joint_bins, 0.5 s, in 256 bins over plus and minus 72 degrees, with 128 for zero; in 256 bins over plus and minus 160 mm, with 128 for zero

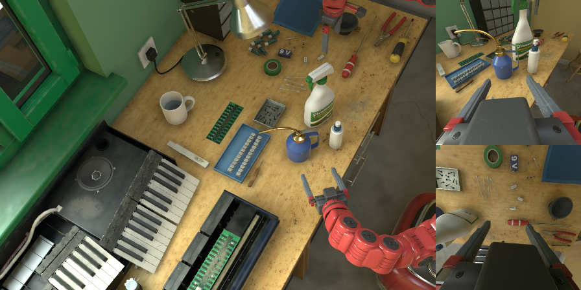R joints 44 33 -29 1 9 -34 14, 679 -180 181, 0 0 -100, 0 -100 0, 80. L joints 53 2 4 28 81 -35 -67, 515 235 99, 63 -68 -38, -74 -67 -2, 80. Torso joints 650. Camera 269 875 1527, 34 -36 -87, -85 -52 -12

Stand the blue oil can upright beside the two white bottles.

128 128 128 128 128 128 128 255 127 128 130 128 131 129 129 255 128
